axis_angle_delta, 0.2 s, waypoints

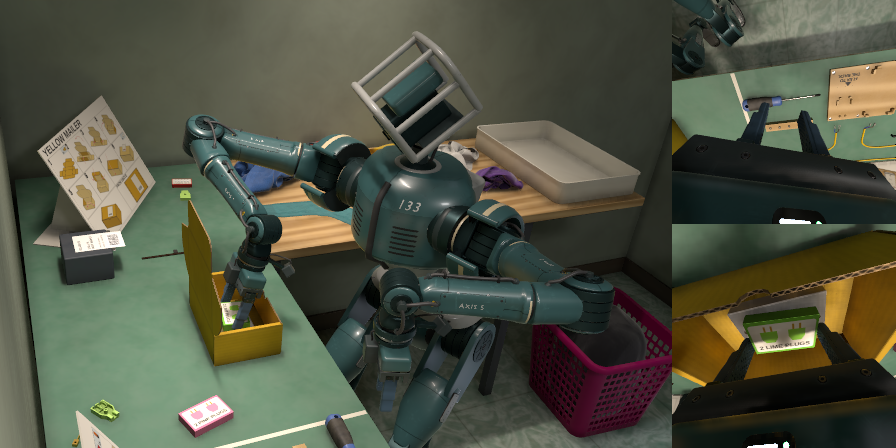R 384 -180 51, 29 -12 -95, 39 92 1, 87. L 429 286 162, 0 0 -100, 68 73 0, 41. Base. Camera 1208 828 991, -66 -58 -48, -70 71 9

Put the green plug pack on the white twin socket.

right position: 0.0 0.0 -0.5; rotation: 0.70 -0.17 0.69 0.1; gripper: 10.2
left position: 0.0 0.0 0.0
base: 0.0 0.0 0.0
